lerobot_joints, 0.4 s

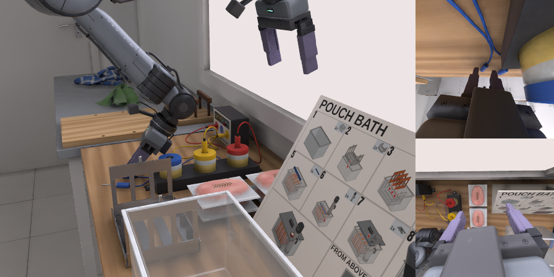R joints -32 4 -4 134 1 -86 4, 305 -235 1128, 28 0 -96, 0 -100 0, 94. L joints -11 -7 -30 55 25 -85 -18, 80 97 832, -60 18 -78, -40 -91 10, 28. Torso joints 747. Base. Camera -232 -859 1274, 46 82 -35, 87 -50 -2
{"right_j1.pos": -31.6, "right_j2.pos": 4.2, "right_j3.pos": -4.0, "right_j4.pos": 133.6, "right_j5.pos": 1.5, "right_j6.pos": -85.8, "right_j7.pos": 4.2, "right_grip.pos": 100, "left_j1.pos": -11.5, "left_j2.pos": -6.8, "left_j3.pos": -29.6, "left_j4.pos": 54.7, "left_j5.pos": 25.1, "left_j6.pos": -85.4, "left_j7.pos": -17.9, "left_grip.pos": 29, "t1.pos": 747.0, "forward.pos": 0.0, "left.pos": 0.0, "turn_left.pos": 0.0}

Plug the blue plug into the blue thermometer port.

{"right_j1.pos": -31.6, "right_j2.pos": 4.2, "right_j3.pos": -4.0, "right_j4.pos": 133.6, "right_j5.pos": 1.5, "right_j6.pos": -85.8, "right_j7.pos": 4.2, "right_grip.pos": 100, "left_j1.pos": -10.5, "left_j2.pos": -7.7, "left_j3.pos": -28.1, "left_j4.pos": 51.1, "left_j5.pos": 24.0, "left_j6.pos": -82.7, "left_j7.pos": -17.6, "left_grip.pos": 29, "t1.pos": 747.0, "forward.pos": -0.1, "left.pos": 0.0, "turn_left.pos": 0.0}
